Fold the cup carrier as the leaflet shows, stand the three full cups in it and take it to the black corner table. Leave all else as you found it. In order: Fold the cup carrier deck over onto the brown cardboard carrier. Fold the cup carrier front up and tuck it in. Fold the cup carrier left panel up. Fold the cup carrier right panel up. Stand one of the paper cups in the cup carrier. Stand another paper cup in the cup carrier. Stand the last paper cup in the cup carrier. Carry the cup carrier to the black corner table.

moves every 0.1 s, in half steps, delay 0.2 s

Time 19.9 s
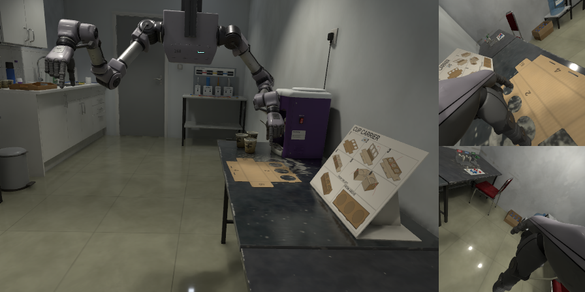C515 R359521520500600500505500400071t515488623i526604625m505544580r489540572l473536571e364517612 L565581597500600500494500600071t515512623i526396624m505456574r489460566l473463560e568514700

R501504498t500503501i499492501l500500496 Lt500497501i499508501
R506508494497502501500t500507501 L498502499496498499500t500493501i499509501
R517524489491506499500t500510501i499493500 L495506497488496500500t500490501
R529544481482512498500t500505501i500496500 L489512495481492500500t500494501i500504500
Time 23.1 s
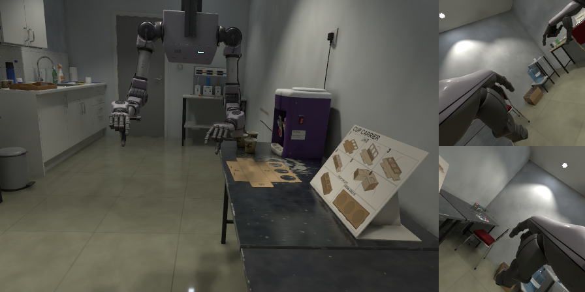C515 R411570525518577438531436429053t515500624i525593626m505543574r489540566l473537560e389541650 L493579544473581449540558571053t515500624i525408626m505456574r489460566l473463559e518543664

R542512513524470507500 L422488444517524492500
R534508510525472509500 L421482445519522489500
R529500507524478511500 L425480450518520488500
R522496503524482514500 L429476455516516487500
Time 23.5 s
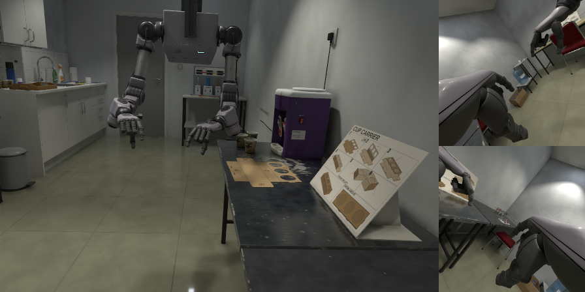C515 R421574530527587458550451429053t515500624i525593626m505543574r489540566l473537560e386539643 L475578532471589465556545569053t515500624i525408626m505456574r489460566l473463559e511539642

R513494499518488512500 L449480469512512489500
R506494499512492508500 L467484481507508493500
R502496501507496504500 L486492493
hold
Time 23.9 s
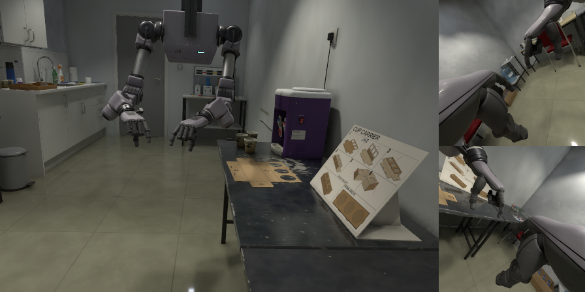C515 R424574530522594473560465428053t515500624i525593626m505543574r489540566l473537560e385538638 L464574525476594475566535567053t515500624i525408626m505456574r489460566l473463559e506534629

L500500500500500500500
hold
hold
B500499502
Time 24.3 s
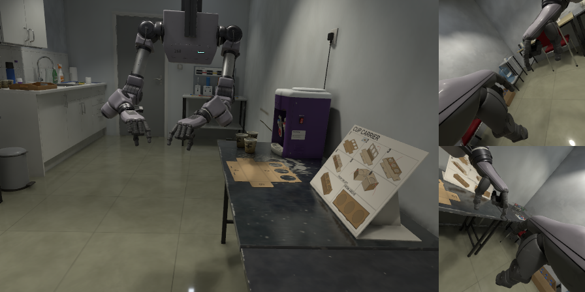C515 R424574531522594474561466428053t515500624i525593626m505543574r489540566l473537560e385538637 L463574525476594476566534567053t515500624i525408626m505456574r489460566l473463559e505533629

B501497506
B503494512
B504491519
B506487526
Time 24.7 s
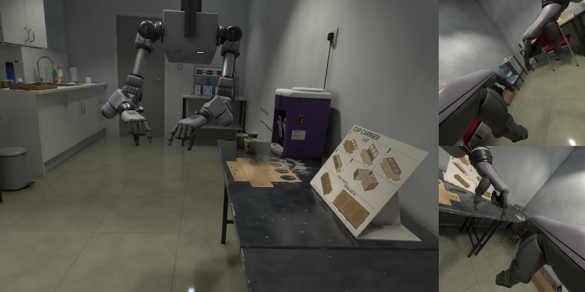C515 R426574530522594474562466429053t515500624i525593626m505543574r489540566l473537560e385538635 L465574525476594475565534568053t515500624i525408626m505456574r489460566l473463559e505533629

B507484532
B508481538
B510479543
B511476549
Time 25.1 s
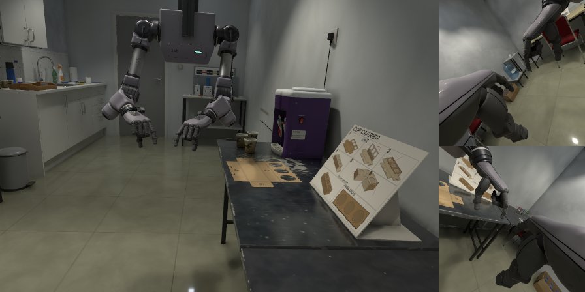C515 R432574524524594476568466435053t515500624i525593626m505543574r489540566l473537560e382538626 L472574522479594473559534573053t515500624i525408626m505456574r489460566l473463559e503533630

B513473555
B514470560
B515469564
B516466570
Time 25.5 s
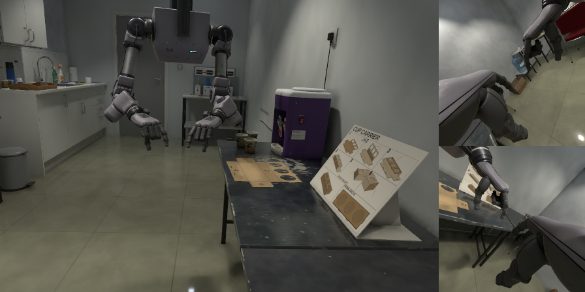C515 R443574518527594480576466444053t515500624i525593626m505543574r489540566l473537560e381538614 L482574521482594471549534580053t515500624i525408626m505456574r489460566l473463559e500533631

B517465573
B519462578
B520461581
B520461582
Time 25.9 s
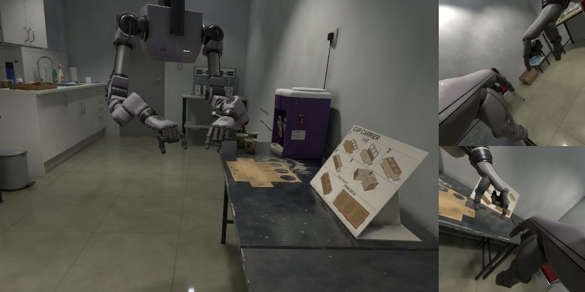C515 R462574510531594486586466461053t515500624i525593626m505543574r489540566l473537560e381538593 L499574521488594468532534588053t515500624i525408626m505456574r489460566l473463559e495533633

B521459586
B521458586
B521457588
B522457589
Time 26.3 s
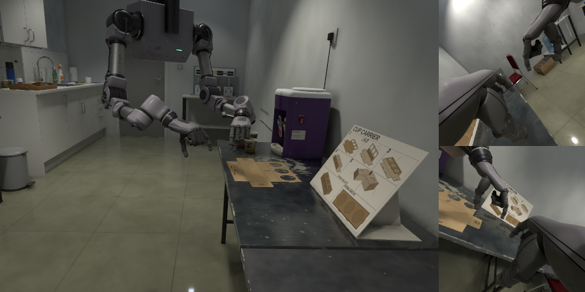C515 R485574506533594493592466482053t515500624i525593626m505543574r489540566l473537560e387538567 L519574526496594466510534593053t515500624i525408626m505456574r489460566l473463559e488533633

B522456592
B522456591
B522457590
B522458589
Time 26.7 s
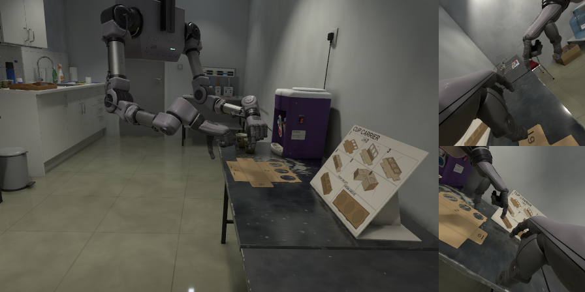C515 R513574508534594503594466509053t515500624i525593626m505543574r489540566l473537560e403538536 L540573537506594466483535592053t515500624i525408626m505456574r489460566l473463559e479533631

B522458588
B521459585
B521459585
B519461582
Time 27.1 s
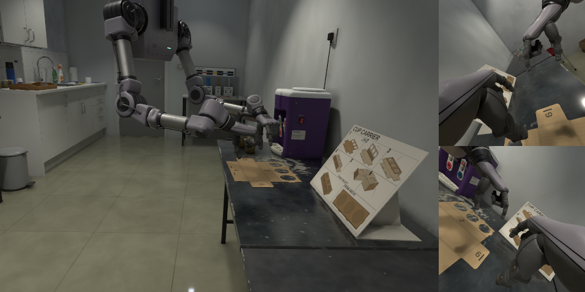C515 R536574517532594511588466532053t515500624i525593626m505543574r489540566l473537560e423538517 L556574552515594469460534585053t515500624i525408626m505456574r489460566l473463559e473533627

B519462579
B518463576
B517465572
B515467567
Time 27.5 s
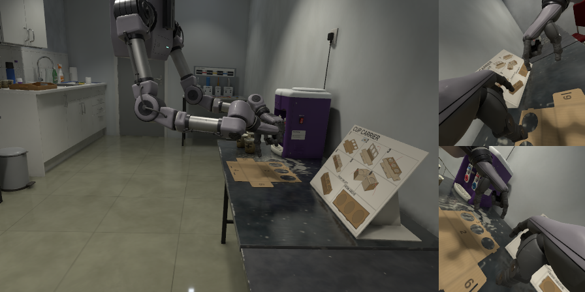C515 R555574530528594518579466552053t515500624i525593626m505543574r489540566l473537560e445538504 L566574568521594473442534574053t515500624i525408626m505456574r489460566l473463559e468533623

B515469563
R500500500 B513472558
B512475552
B510478546
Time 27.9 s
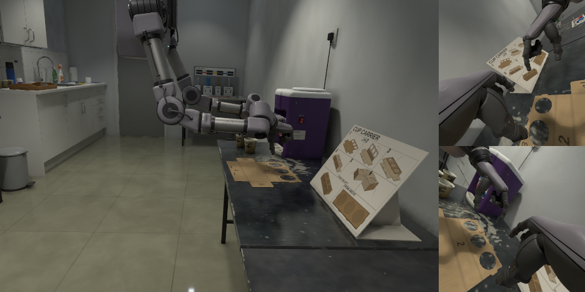C515 R567574543525594523568466565053t515500624i525593626m505543574r489540566l473537560e464538498 L571574582526594477430534562053t515500624i525408626m505456574r489460566l473463559e465533618

B509480540
B508483535
B507486529
B505489523
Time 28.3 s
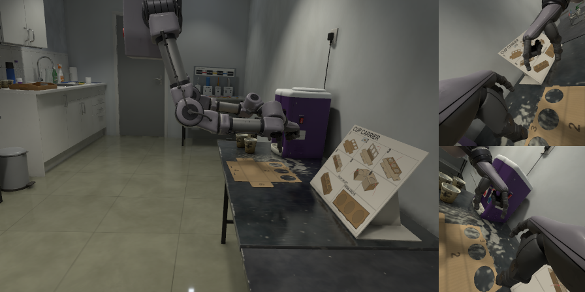C515 R574574552522594526561466572053t515500624i525593626m505543574r489540566l473537560e474538496 L573574591528594480423534554053t515500624i525408626m505456574r489460566l473463559e464533616

B503491516
B502495509
hold
hold
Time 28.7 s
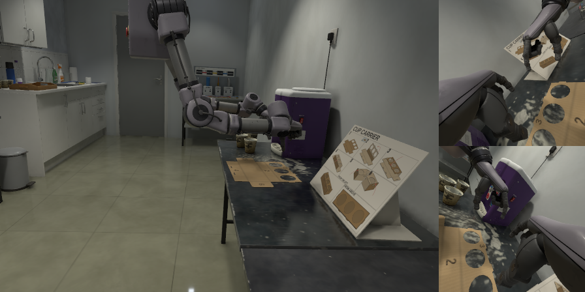C515 R577574557520594527556466576053t515500624i525593626m505543574r489540566l473537560e482538495 L574574596529594482420534549053t515500624i525408626m505456574r489460566l473463559e463533614

hold
hold
hold
hold
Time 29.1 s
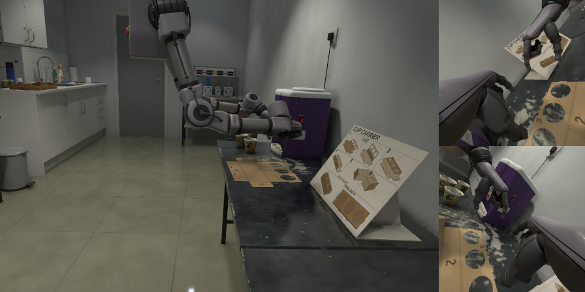C515 R577574557520594527556466576053t515500624i525593626m505543574r489540566l473537560e482538495 L574574596529594482420534549053t515500624i525408626m505456574r489460566l473463559e463533614

R500502500 L500502500
R500514500e500514500 L500514500e500514500
R500528500e500530500 L500528500e500530500
R500540500e500542500 L500540500e500542500
R500538500e500540500 L500538500e500540500
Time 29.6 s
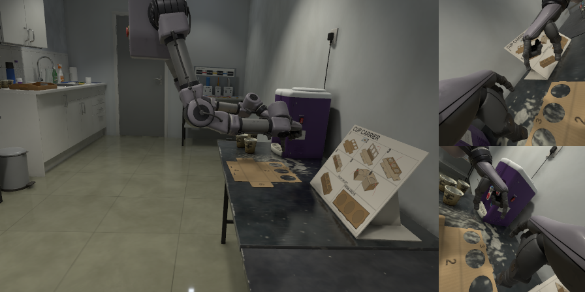C515 R577575557521594527556466576053t515500624i525593626m505543574r489540566l473537560e482538495 L574575596529594482420534549053t515500624i525408626m505456574r489460566l473463559e463534614

R500526500e500528500 L500526500e500528500
R500510500 L500510500
hold
hold
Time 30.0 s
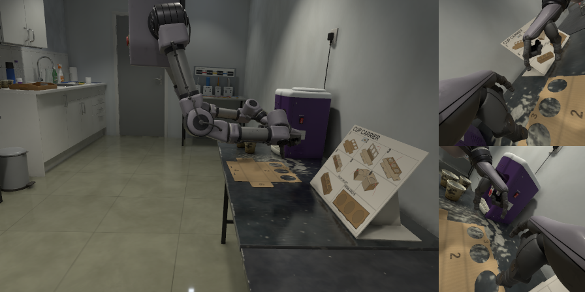C515 R577582557520594527556466576053t515500624i525593626m505543574r489540566l473537560e482546495 L574582596529594482420534549053t515500624i525408626m505456574r489460566l473463559e463542614

hold
R503508502 L503508499
R507520504 L507520500
R514538507 L514540500
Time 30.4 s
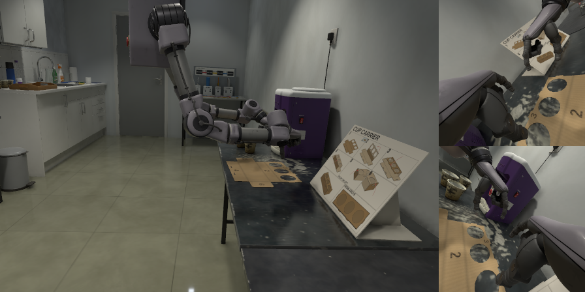C515 R577582557520594527556466576053t515500624i525593626m505543574r489540566l473537560e483546495 L574582596529594482420534549053t515500624i525408626m505456574r489460566l473463559e463542614

R521556509 L522556500
R526570512 L527570499
R527574513 L527572499500500500500
R521566509 L520568499
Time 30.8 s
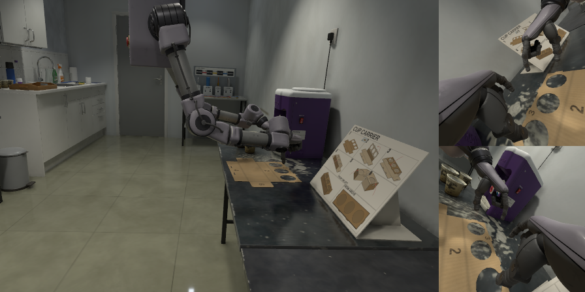C515 R580591559520594527556466576053t515500624i525593626m505543574r489540566l473537560e486545500 L577591596529594482420534549053t515500624i525408626m505456574r489460566l473463559e469538615

R512550503 L510552499
R504534498500502500500 L502536501
R499526497 L498526503
R494512487 L491512513
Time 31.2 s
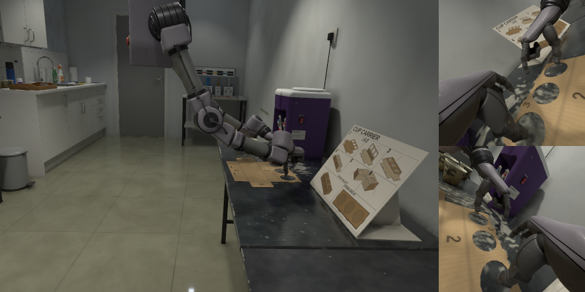C515 R584604560520594527556466576053t515500624i525593626m505543574r489540566l473537560e491543505 L581603596529594481420534549053t515500624i525408626m505456574r489460566l473463559e479531616

R489504476 L483506522
R485502478 L482504517
R488502492 L489504502
R488502497t500498500 L493504496t499503500
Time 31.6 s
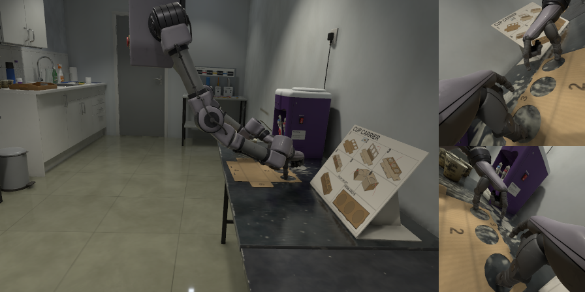C515 R583606557520594527556466575052t515501624i525593626m505543574r489540566l473537560e489544503 L579606599529594482420534549051t515498624i525408626m505456574r489460566l473463559e477532617

R483502493 L491504492t500504500
R469502492t500498500 L480504487
R460502495 L469504482t501504500
R443502503 L451504477t501504500
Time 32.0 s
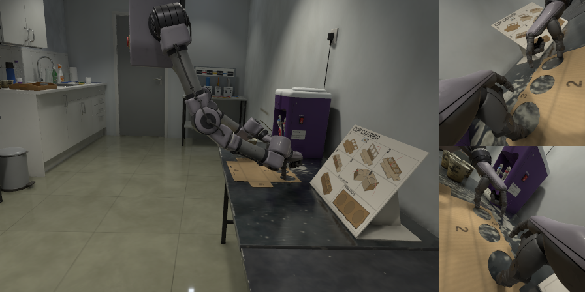C515 R580606556520594527556466575052t515501625i525593626m505543574r489540566l473537560e487545502 L578606599529594482420534549051t514498624i525408626m505456574r489460566l473463559e476533617

R431502510t500498500 L436504474
R441502509 L441504480
R465502503 L462504489
R492498502 L488500492t502504499
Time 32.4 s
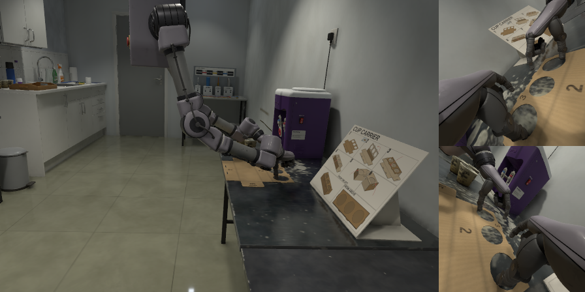C515 R569606557520594527556466575053t514500625i525593626m505543574r489540566l473537560e474549499 L569605595529594483420534550053t514500625i525408626m505456574r489460566l473463559e461542612

R504494505t502498500 L502496494
R511480505t502498499 L509482494
R514468504t501500500 L514468497t501500500
R511474502t500501500 L511474498t499498500
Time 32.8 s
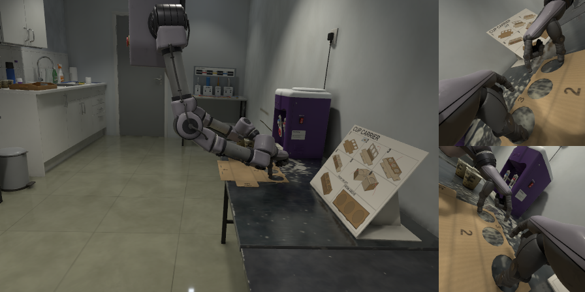C515 R566605557520594527556466575054t515499625i525593626m505543574r489540566l473537560e473549499 L566605594529594482420534550055t515502624i525408626m505456574r489460566l473463559e460543612

Rt499501500 L504490498t499497500
Rt499501500
hold
R502500501t500502500i500499500 L499500502t500498500i500501500
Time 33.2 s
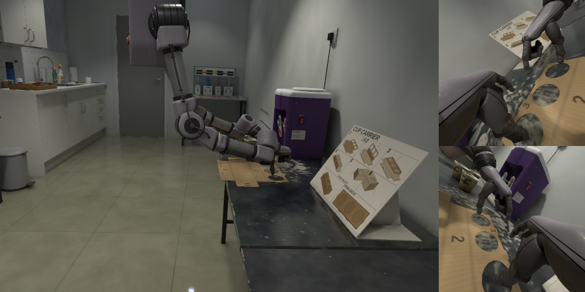C515 R568601558520594527556466575054t516499624i525593626m505543574r489540566l473537560e474549498 L568601593529594482420534549054t515501624i525408626m505456574r489460566l473463559e460543611

R506500509496500502500t500505499i500495499 L493500503499498502500i500502500
R508504520491500506500t500508494i499492494 L485500505495494504500
R516506537485502512500t500510489i499490489 L476502508490490508500i500501500
R524510551479502517500t500511485i499490485 L463502512487486513500
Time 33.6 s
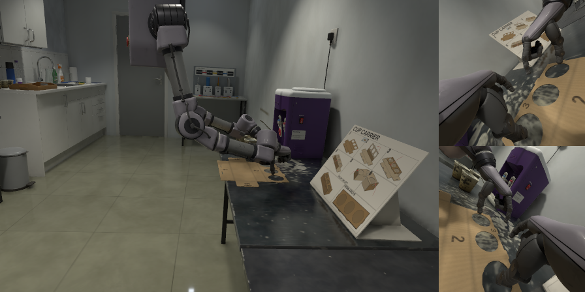C515 R569601558520594527557467576051t515501624i525591626m505543574r489540566l473537560e475549499 L568601593529594482420534549052t515499624i525408626m505456574r489460566l473463559e460543611

R530508560475504520500t500510489i499490489 L451504516482482517500
R533510563474504521500t500505499i500496499m500500499r500500499l500500499 L443504517481478518500
R531512561474504521500t500500499i500500499m500501500r500501500l500500499 L440506518480476520500
R528514559475504520500t500501499i500499499m500501500r500501500l500501500 L441504516478478519500
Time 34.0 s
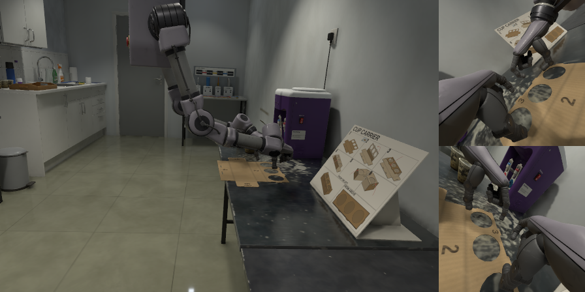C515 R573603569508599511561486578028t515516609i524576610m505543574r489540566l473537560e488545511 L559601595522594474412531536051t515499624i525409626m505456574r489460566l473463559e449547612

R521518548480502513500t501503499i500496498m500500499r500500499l500500499 L440504518478478519500
R511522534488500507500t501512497i499489496m500500497r500500497l500500498 L440504518478478519500
R501524517495500504500t500500499i500499500m500499500r500499500l500500501 L439506517480478520500
R499520509t500502498i500498499r500500501l500500501 L440506515480478520500
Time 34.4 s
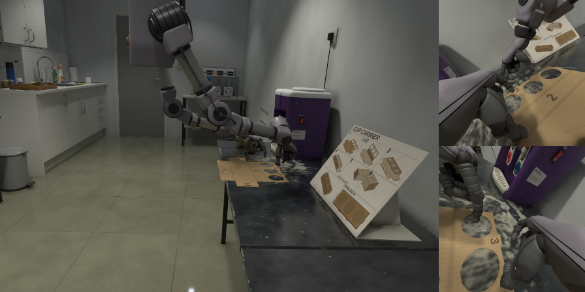C515 R578607579496600496563506577026t516518610i523574610m505544574r489540565l473538559e500536522 L547602599515592464404522516051t515499624i525409626m505456574r489460566l473463559e437550614

Rt499495500i500506501m500500502r500500502 L440506518478478519500
R501504503 L440506518478476519500
R500500500 L441506516481478518500
Rt500499500 L445508514482480517500
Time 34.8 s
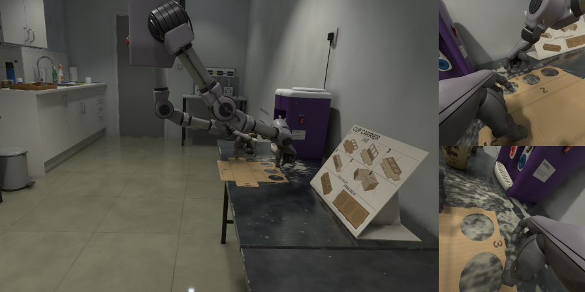C515 R578610581495600495563507577023t516520608i523572609m505543574r489540566l473538559e502535524 L534603602509587452400510498051t515499624i525409626m505456574r489460566l473463559e426551616

L455518514484484513500
L467530510489488509500
L481536504494494506500
L490534501
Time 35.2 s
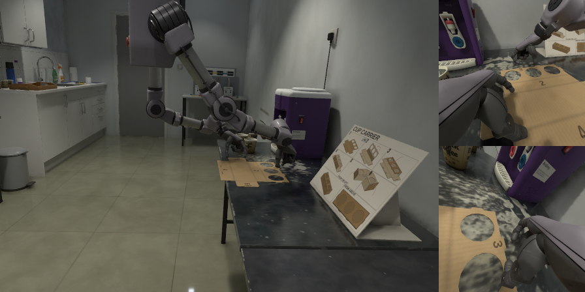C515 R578610581495600495563507577025t515519608i523574609m505544574r489540566l473538559e502535524 L524605604507582443401499485051t515499624i525409626m505456574r489460566l473463559e419551618

L497530501
L500524500
L495524497t497497501
Lt496495501
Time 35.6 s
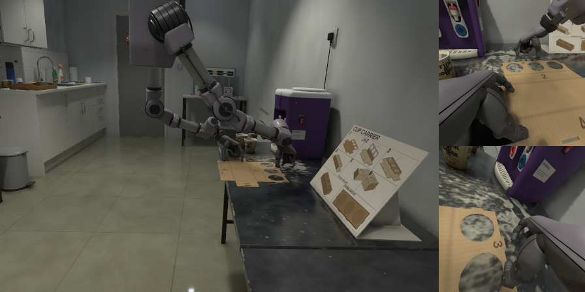C515 R578610581495600495563507577025t515519608i523575609m505544574r489540566l473538559e502535524 L522610605507580441402496483053t517501624i524409625m505456574r489460566l473463559e418551619

Lt495494501i500498500
Lt494493501
Lt494492500i500497500
Lt493491500i500496500
hold
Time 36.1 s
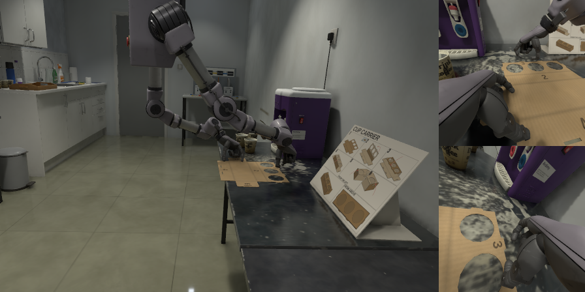C515 R578610581495600495563507577025t515519608i523575609m505544574r489540566l473538559e502535524 L522610605507580440401496483053t518502624i524411625m505456574r489460566l473463559e419551619

Lt492490501
Lt492490501
Lt491489501
Li500496500
Lt490488500
R497508498 Lt490488500
R494518498 L493526496504500501500t490487500
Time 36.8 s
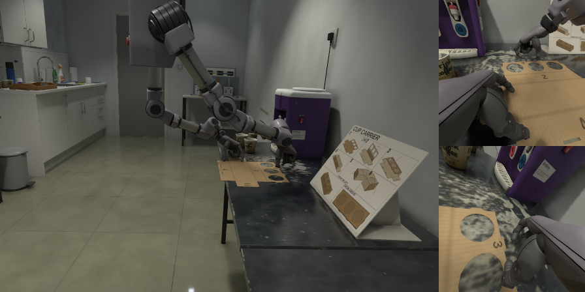C515 R578610581495600495563507577025t515519608i523575609m505544574r489540566l473538559e502535524 L522610605507580440402496483053t518501624i524410626m505456574r489460566l473463559e419551619

R491520499 L495528497i500496500
R488512500 L495530497t489487499
R487506498 Lt488486499
R487504498 L493530496t488485499
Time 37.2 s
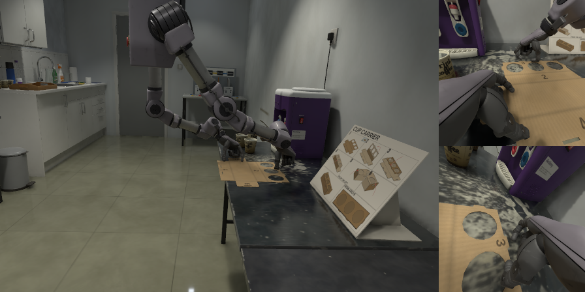C515 R577613581495600495563507577025t515519608i523575609m505544574r489540566l473538559e502535524 L522610605507580440402496483053t518501624i524410626m505456574r489460566l473463559e419551619

R489502498 Lt488484500i501495500
R487504498i500499500
R486502500i500498500 Lt487483500
R487496501i500497500 Lt487482500i501493500
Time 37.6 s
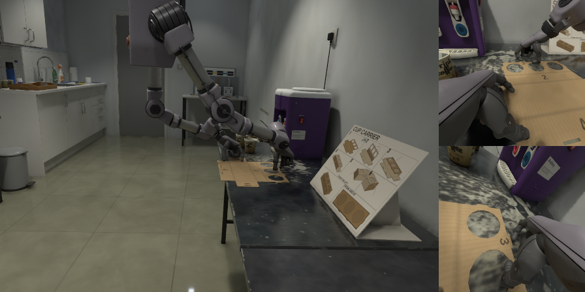C515 R576613581496600495563507577026t515519608i524576610m505544574r489540566l473538559e500536523 L522610605507579440402496482053t517501624i524410626m505456574r489460566l473463559e418551619

R487494501i499496500 Lt487481500
Ri499495499 Lt488480499
Ri499494499 Lt492487500i501494499
Lt497489501i500502500m500500499r500500499l500500499
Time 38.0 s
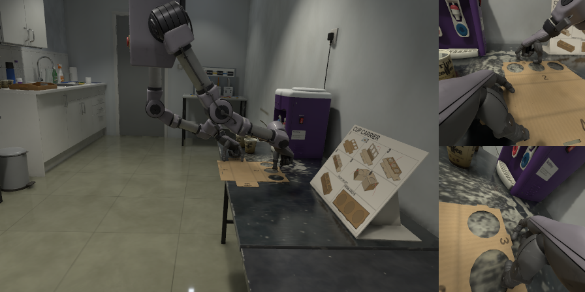C515 R575612580496600495564507577027t515519608i524577611m505544574r489540566l473538559e498537523 L522610605508579440402496482053t517502624i524411626m505456574r489460566l473463559e418551619

R487500501502498504500i499493498 Lt498485501i499509500m500500497r500500497l500500497
R487492501508498510500 Lt498482501i499512500
R486482500511498517500i499493497 Lt498484501i500508500m500500497r500500497
R484476499513496520500 Lt497487501i500504500m500500497r500500497l500500498
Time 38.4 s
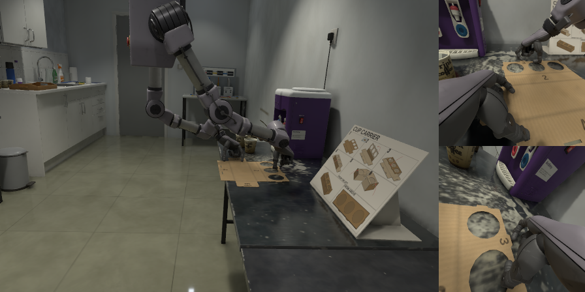C515 R575611580496600495564506577026t515519608i524576611m505544574r489540566l473538559e498538523 L523610605508580440402497483054t518503624i524413626m505456573r489460565l473463558e418551619

R479468498515494522500 Lt496490500i500501500m500500497l500500498
R476462496513492523500i499494498 Lt496492500i500499500m500500497r500500497l500500498
R476468496508492520500 Lt496493500i500498500r500499498l500499499
R481486497504494512500i499494499 Lt496494500i500498500r500499499
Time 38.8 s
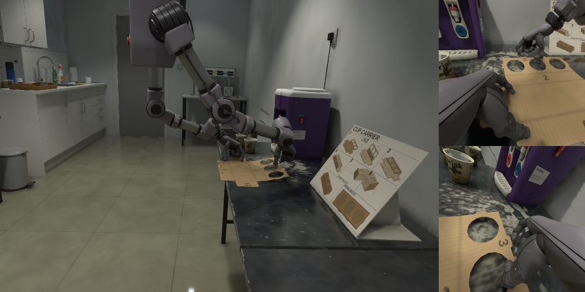C515 R575605581484599504562507578025t515519608i523575609m505544574r489540566l473538559e501536521 L523610605508580440402497483050t519501624i524415626m505456569r489460561l473463555e419551619

Ri499495500 Lt495495501i500497500m500500502r500499501l500499501
Lr500500503l500500502
Lt495496501m500500503
R481496497501496506500 Li500496500m500500503r500501503l500500502
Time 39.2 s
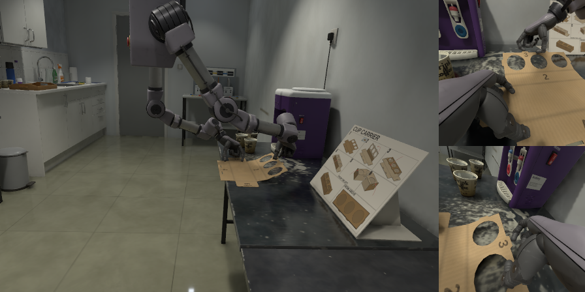C515 R573600581476597508560508580025t515519608i523574608m505544574r489540566l473538559e503536520 L523610605508580440401497483050t520500624i524414625m505456568r488459560l473462555e419551619

R472476496504492512500 Ll500500502
R460460495506490516500i499496500 Lt495497500m500500502
R453448495505488515500 Lr500500501
R444448494503486509500
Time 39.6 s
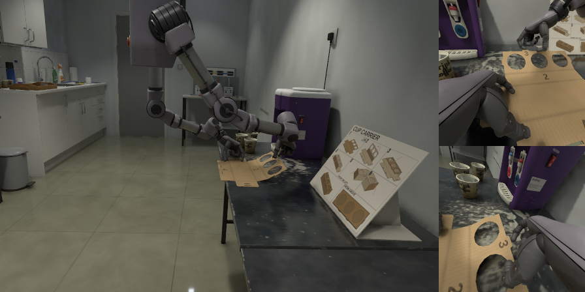C515 R571598581473596509558509581024t515519608i523573609m505544574r489540566l473538559e502536519 L523610605508580440401497483050t520500624i524414625m505456571r489460563l473462557e419551619

R438452493504486505500i500498501 Lm500500501r500500501
R432458491503488499500i500499501
R425462491501488496500
R419470492499488490500i500499500
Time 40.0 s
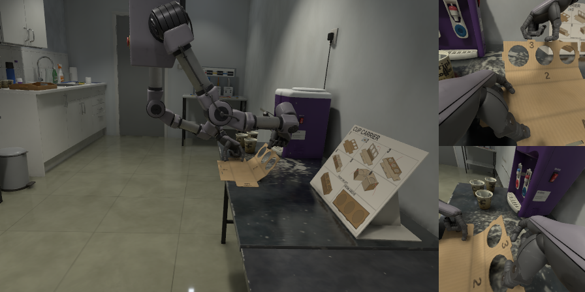C515 R561585580467594510550509586024t515519608i523572610m505544574r489540566l473538559e494541517 L523610605508580440401497483050t520500624i524414625m505456573r489460565l473462558e419551619

R420478495498490489500i500500499
R421488493499492487500i500501500 Ll500501501
R428498493499494490500i500501500
R435510493501494491500i500501500
